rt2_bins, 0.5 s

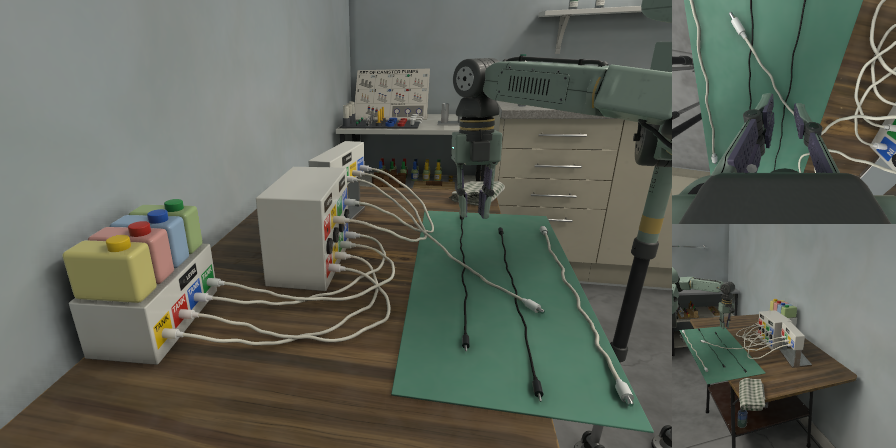R 612 -10 913, -1 8 -100, 98 -18 -2, 26. Base. Camera 957 809 1229, -8 -92 -37, -99 10 -4

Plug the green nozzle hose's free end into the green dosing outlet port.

0 93 198 114 131 126 200 199 128 128 128
